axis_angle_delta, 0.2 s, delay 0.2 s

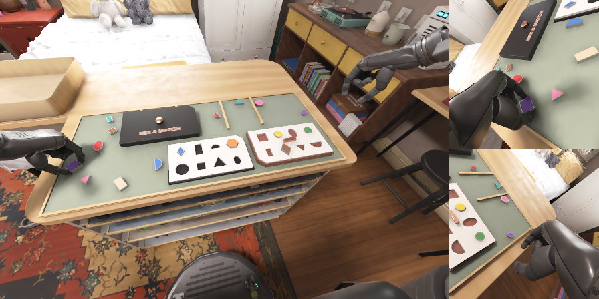R 467 -469 144, 0 0 -100, 91 42 0, 16, tips 15 25 124, 15 69 126, 6 43 74, -10 40 66, -21 39 60. L 465 310 25, 0 0 -100, -76 65 0, 14, tips 15 -27 125, 15 -69 126, 6 -43 74, -10 -40 66, -21 -39 59. Base. Camera 151 -19 417, 58 -16 -80, -22 -98 3

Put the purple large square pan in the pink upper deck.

right position: 0.0 0.0 0.0; gripper: 1.6; thumb: 0.0 0.0 0.0; index: 0.0 -0.1 0.0; middle: 0.0 0.0 0.0; ring: 0.0 0.0 0.0; little: 0.0 0.0 0.0
left position: 0.0 0.0 0.5; rotation: 0.59 0.79 0.16 0.3; gripper: 0.0; thumb: 0.1 -0.9 -0.2; index: 0.2 1.1 -0.3; middle: 0.0 0.0 -0.5; ring: 0.0 0.0 -0.5; little: 0.0 0.0 -0.3
